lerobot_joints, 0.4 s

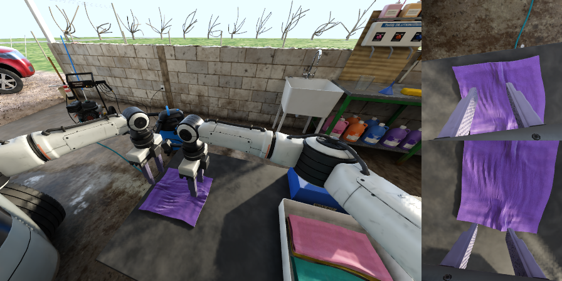R joints 81 0 -86 71 81 -91 -3, 477 51 116, 0 0 -100, 96 -29 0, 54. L joints 83 39 -88 83 85 -87 -62, 530 222 116, -1 -1 -100, 96 -29 0, 54. Torso joints 395. Base. Head 0 37. Camera 157 0 577, 80 0 -61, 0 -100 0
{"right_j1.pos": 81.4, "right_j2.pos": 0.4, "right_j3.pos": -86.2, "right_j4.pos": 70.9, "right_j5.pos": 80.8, "right_j6.pos": -90.9, "right_j7.pos": -3.0, "right_grip.pos": 42, "left_j1.pos": 83.2, "left_j2.pos": 38.6, "left_j3.pos": -87.7, "left_j4.pos": 83.0, "left_j5.pos": 85.5, "left_j6.pos": -87.5, "left_j7.pos": -62.4, "left_grip.pos": 43, "t1.pos": 394.6, "forward.pos": 0.0, "left.pos": 0.0, "turn_left.pos": 0.0, "pan.pos": -0.1, "tilt.pos": 37.2}

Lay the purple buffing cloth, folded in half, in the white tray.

{"right_j1.pos": 76.5, "right_j2.pos": -2.8, "right_j3.pos": -89.0, "right_j4.pos": 61.2, "right_j5.pos": 77.1, "right_j6.pos": -85.0, "right_j7.pos": -8.6, "right_grip.pos": 42, "left_j1.pos": 78.9, "left_j2.pos": 34.2, "left_j3.pos": -90.8, "left_j4.pos": 73.6, "left_j5.pos": 83.2, "left_j6.pos": -81.0, "left_j7.pos": -66.8, "left_grip.pos": 43, "t1.pos": 394.7, "forward.pos": 0.0, "left.pos": 0.0, "turn_left.pos": 0.0, "pan.pos": -0.1, "tilt.pos": 37.2}
